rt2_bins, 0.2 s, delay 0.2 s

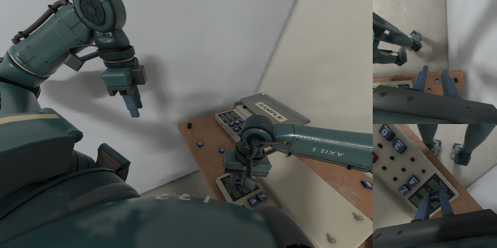R 321 -8 81, -11 -11 -99, -43 90 -5, 21. L 259 320 279, -1 -1 -100, 80 60 -2, 32. Base. Camera 98 45 495, 60 39 -70, 55 -84 0

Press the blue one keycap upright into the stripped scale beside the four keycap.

0 116 117 125 127 136 163 232 128 128 128 128 128 128 182 128 128 128
